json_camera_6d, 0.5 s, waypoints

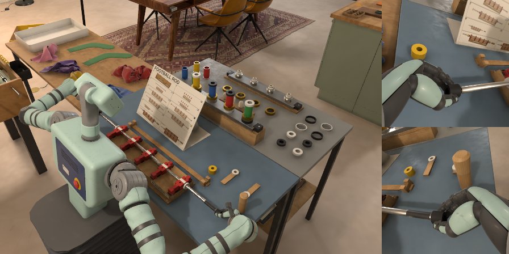R 113 339 1235, -72 11 68, 68 -5 73, 14, tips 13 25 104, 19 52 105, 4 51 105. L -514 -86 1748, 43 85 -30, -66 7 -75, 15, tips 14 -24 104, 21 -52 105, 6 -52 105. Base. Camera 1089, 0 -77 -64
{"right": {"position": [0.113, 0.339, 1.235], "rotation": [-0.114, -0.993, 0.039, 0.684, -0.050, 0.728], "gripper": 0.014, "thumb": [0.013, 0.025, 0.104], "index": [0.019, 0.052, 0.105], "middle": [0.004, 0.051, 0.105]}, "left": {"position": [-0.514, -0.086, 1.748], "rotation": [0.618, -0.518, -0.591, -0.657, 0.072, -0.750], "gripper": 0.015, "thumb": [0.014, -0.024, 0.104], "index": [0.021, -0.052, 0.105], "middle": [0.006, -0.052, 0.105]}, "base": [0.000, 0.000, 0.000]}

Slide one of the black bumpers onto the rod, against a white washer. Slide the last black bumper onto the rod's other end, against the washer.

{"right": {"position": [0.110, 0.338, 1.239], "rotation": [-0.113, -0.993, 0.038, 0.683, -0.049, 0.729], "gripper": 0.000, "thumb": [0.016, 0.051, 0.093], "index": [0.018, 0.038, 0.100], "middle": [0.004, 0.040, 0.099]}, "left": {"position": [-0.512, -0.085, 1.747], "rotation": [0.619, -0.521, -0.587, -0.653, 0.073, -0.754], "gripper": 0.000, "thumb": [0.015, -0.043, 0.098], "index": [0.019, -0.042, 0.102], "middle": [0.005, -0.043, 0.101]}, "base": [0.000, 0.000, 0.000]}
